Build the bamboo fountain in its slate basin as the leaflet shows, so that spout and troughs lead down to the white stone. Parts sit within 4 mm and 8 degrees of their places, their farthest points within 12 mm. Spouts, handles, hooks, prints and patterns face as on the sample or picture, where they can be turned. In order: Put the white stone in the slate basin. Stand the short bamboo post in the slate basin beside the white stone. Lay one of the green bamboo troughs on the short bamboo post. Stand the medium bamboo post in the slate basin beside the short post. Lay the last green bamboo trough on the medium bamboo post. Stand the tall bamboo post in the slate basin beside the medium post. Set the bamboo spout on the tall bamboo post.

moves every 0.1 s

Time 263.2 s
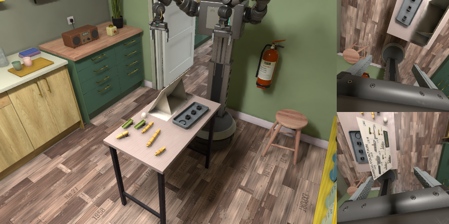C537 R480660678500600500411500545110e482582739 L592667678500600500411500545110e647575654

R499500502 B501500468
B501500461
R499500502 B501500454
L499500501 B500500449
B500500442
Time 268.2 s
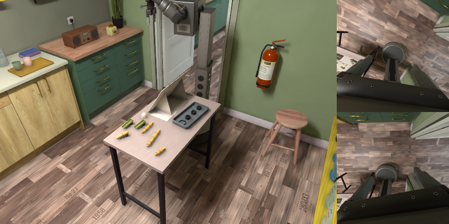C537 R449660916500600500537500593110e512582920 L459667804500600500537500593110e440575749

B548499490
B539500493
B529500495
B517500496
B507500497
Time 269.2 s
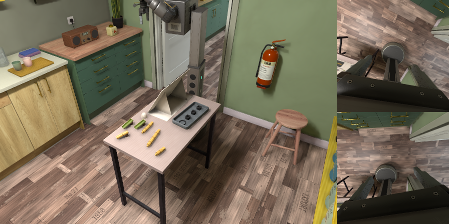C537 R436660926500600500540500592110e498582928 L442667814500600500540500592110e421575759

hold
hold
hold
hold
B502500503
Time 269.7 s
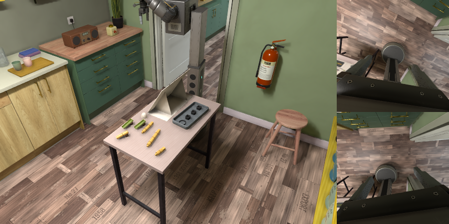C537 R436660926500600500540500592110e497582928 L442667814500600500540500592110e421575759

B505500508
B509500513
B512500519
B516500524
R498500499 B519501530
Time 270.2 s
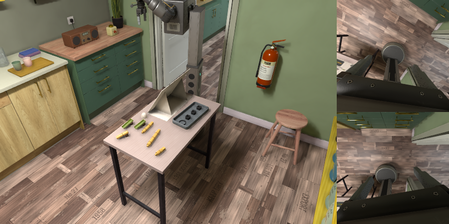C537 R425660923500600500535500594110e486582928 L437667811500600500535500594110e419575755

L499500499 B523501535
B526501539
B529501542
R498501499 B531501547
B535502553
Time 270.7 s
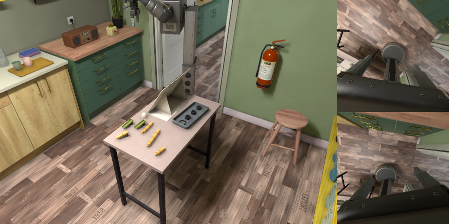C537 R391660907500600500519500598110e455582923 L422667799500600500519500598110e413575743

L500500499 B538502558
B540502560
B543503563
B546503568
L500500498 B548503571
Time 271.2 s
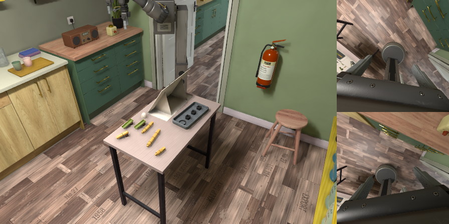C537 R348660877500600500496500600110e408582907 L403667779500600500496500600110e409575722

R499500498 B550503574
B551504578
B553504580
B554504581
B556505582
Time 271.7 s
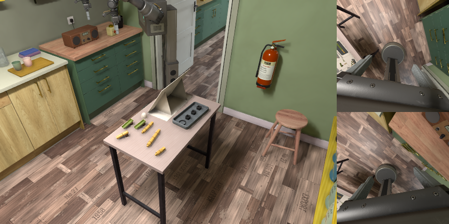C537 R307660826500600500467500594110e356582873 L388667748500600500467500595110e409575696

B557505585
R501499499 B559505586
B559505586
B559505588
B559506588
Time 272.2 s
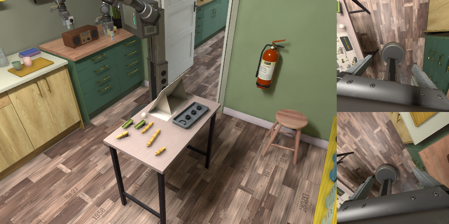C537 R281661766500600500442500581110e312582820 L381667714500600500442500581110e418575668

B560506590
B559506587
B558505585
B558505585
B558506586
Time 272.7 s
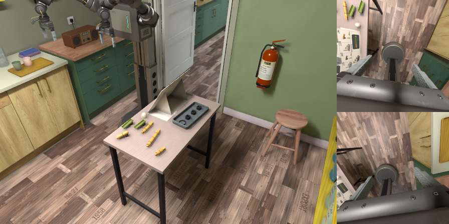C537 R276660693500600500418500558110e287582754 L387667676500600500419500558110e437575644

B557506585
B556505582
B554505578
B552505576
B551504573
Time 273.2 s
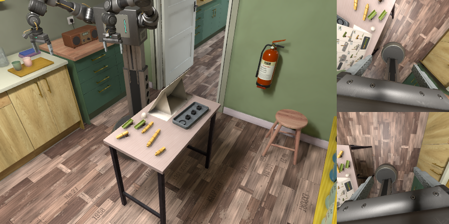C537 R295661619500600500404500527110e285582687 L405667641500600500404500527110e460575629

L501499503 B550504569
B547504566
B545504564
B541503557
R501499502 B539503553
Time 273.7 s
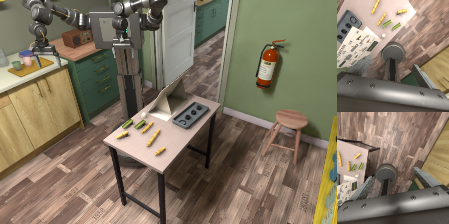C537 R325661570500600500400500502110e298582632 L426667619500600500400500502110e483575621

B537502550
B534502545
B531502541
B527502536
R500499501 B524501530
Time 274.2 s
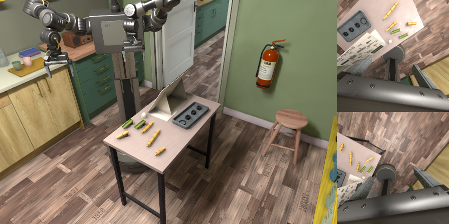C537 R353660542500600500401500484110e316582596 L444667608500600500401500485110e500575620

B521501525
L498499502 B518501522
R498499502 B515501518
R497500502 B511501514
R498500501 B508500510
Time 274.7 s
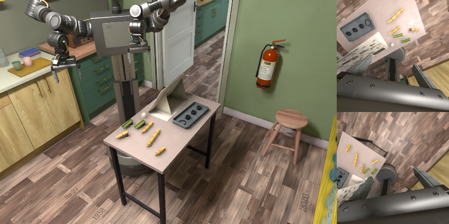C537 R365660531500600500403500477110e327582580 L451667603500600500403500477110e508575619

B504500507
hold
hold
B500500500
B503500494
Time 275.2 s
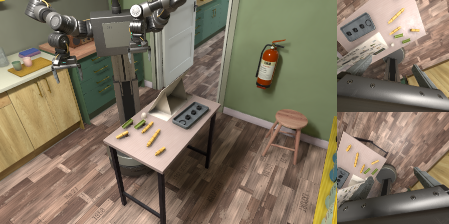C537 R366660530500600500403500477110e328582578 L452667603500600500403500477110e509575619

B508500482
B515500466
R498502497 B521499449
R496502497 L497501496 B526498435
B530498425
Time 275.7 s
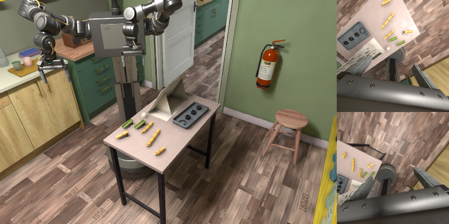C537 R346660528500600500400500491110e316582581 L441667587500600500400500491110e501575599

R496501500 L496500499 B532497420
B534497416
B533497418
B532497424
B528497433
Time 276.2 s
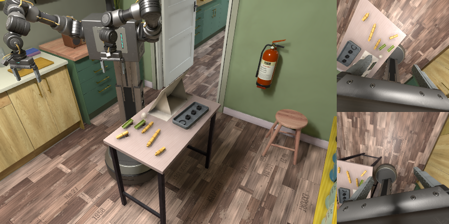C537 R307660533500600500402500517110e293582592 L415667565500600500402500518110e476575561

B523498445
L501499502 B517498459
R503498502 B511498474
hold
R504498500 L504499502
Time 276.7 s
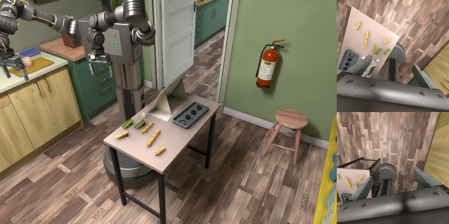C537 R292660539500600500404501528110e283582600 L402667559500600500404500528110e460575545

hold
L503500500
hold
hold
L498500500
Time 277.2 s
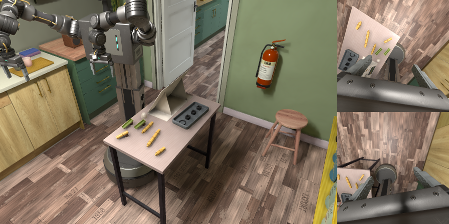C537 R293660538500600500404500528110e283582600 L404667559500600500404500528110e461575545

hold
R502499501
hold
L501500500500500500460 B500500500
L502509499500497500500
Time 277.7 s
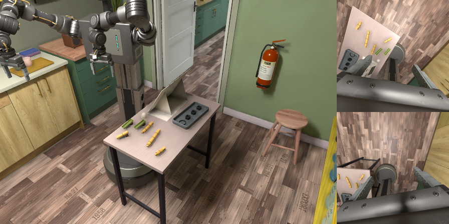C537 R293660538500600500404500528110e283582600 L404667559500600500404500528106e461575545

L505521498500493500500
L509535497500488500500
L513544496500484500500
L514550495500482500500
L514552495500481500500e497539480
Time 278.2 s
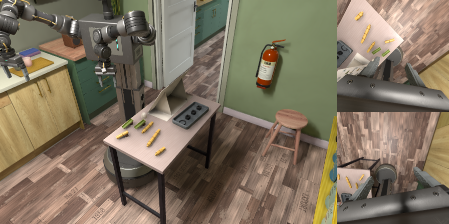C537 R293660538500600500404500528110e283582600 L409687557500600500400500503070e460588537

R500500500 L514553496500481500500e497540482
L514554496500480500500e499543483
L514554496500481500500e501545485
L514555496499481500500
L514553497499481500500
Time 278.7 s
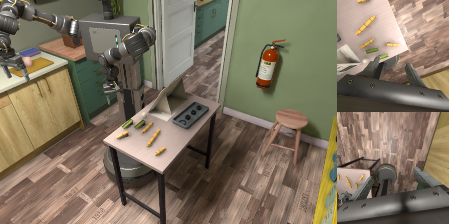C537 R293660538500600500404500528110e283582600 L416715555500600500405500469070e459611529

L515552498499481501500
L516552503500480501500
L518552509500480500500
L519549517500481500500e505546500
L520545523499481500500e510551502
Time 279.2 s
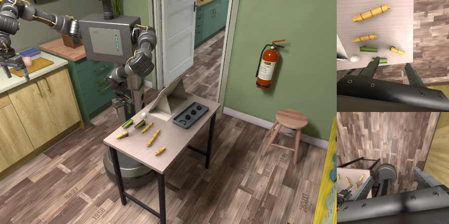C537 R293660538500600500404500528110e283582600 L425741559500600500421500439070e463636526

L522540531499481500500e512555506
L523534537500481500500e513553509
L523528542500481500500e511552512
L523523546500481500500
L521518549500481500500
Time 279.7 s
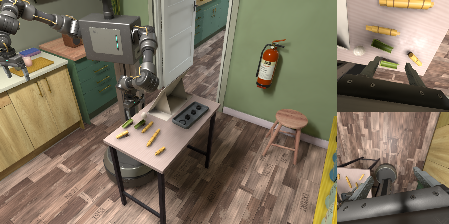C537 R293660538500600500404500528110e283582599 L436757580500600500446500416070e468663531

L521515549500481500500
L520515549500481500500
L521517550500480500500
L520518546500481500500
L518519542500483500500e472539528
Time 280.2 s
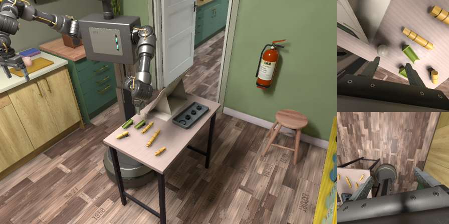C537 R293660538500600500404500528110e283582600 L446765604500600500477500403070e459684542

L514518531500487500500e483529524
L509517520500491499500e500522517
L505512510500495499500e511513509
Le508506504
L501502501
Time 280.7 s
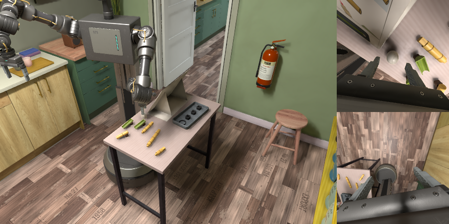C537 R293660538500600500404500528110e283582600 L450771612500600500488500401070e457694549

L500500500
hold
hold
hold
L499509501500500500494e526506502
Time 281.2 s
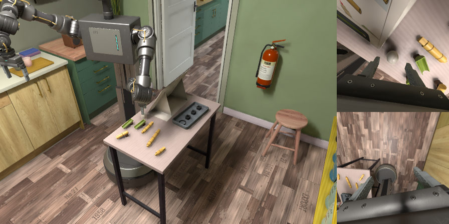C537 R293660538500600500404500528110e283582600 L449771612500600500488500401070e457694549

L498518501e550511507
L500523500e561512513
L500522499500500501489e555509516
L500518500e543507514
L499513500e528504510
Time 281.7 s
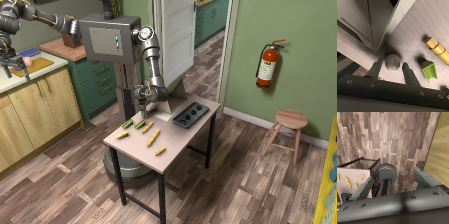C537 R293660538500600500404500528110e283582600 L449782612500600500488500401053e481699555

L499506500e515501506
Le507500502
hold
L500500500500500500460
L500500500500500500460
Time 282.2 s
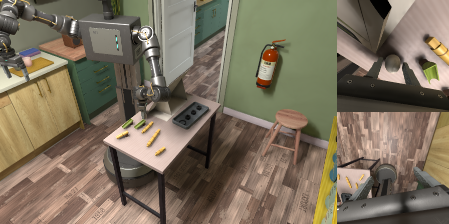C537 R293660538500600500404500528110e283582600 L449783612500600500487500401051e485699557

L500500500500500500460
L500500500500500500460
L500500500500500500490
L500500500500500500490
L500500500500500500490
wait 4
L502487497500498500500
